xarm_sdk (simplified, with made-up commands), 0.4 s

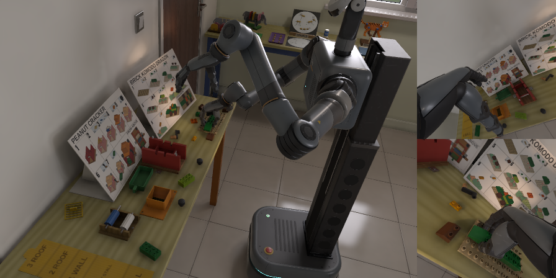R 520 -137 30, 0 -1 -100, 99 -16 1, 26, tips 17 27 123, 26 70 124, 6 69 124, -14 43 56. L 543 246 423, 0 0 -100, -100 0 0, 96, tips 17 13 122, 29 -106 123, 6 -107 125, -18 -107 121. Camera 424 1286 977, 5 -81 -59, -99 -12 7
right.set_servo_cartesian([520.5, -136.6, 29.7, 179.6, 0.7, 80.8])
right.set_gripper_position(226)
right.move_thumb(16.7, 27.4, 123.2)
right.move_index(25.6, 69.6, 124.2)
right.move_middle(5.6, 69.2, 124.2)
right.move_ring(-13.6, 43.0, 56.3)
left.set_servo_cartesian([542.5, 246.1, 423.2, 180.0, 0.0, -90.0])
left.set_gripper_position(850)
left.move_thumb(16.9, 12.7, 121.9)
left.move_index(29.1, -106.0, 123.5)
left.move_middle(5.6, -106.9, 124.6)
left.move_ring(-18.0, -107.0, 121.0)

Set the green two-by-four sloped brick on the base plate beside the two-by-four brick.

right.set_servo_cartesian([521.2, -138.7, 29.5, 179.7, 0.7, 80.8])
right.set_gripper_position(97)
right.move_thumb(20.1, 54.6, 113.3)
right.move_index(24.6, 56.5, 120.6)
right.move_middle(5.6, 55.1, 119.1)
right.move_ring(-13.5, 43.0, 56.3)
left.set_servo_cartesian([542.7, 246.2, 423.1, 180.0, 0.0, -90.0])
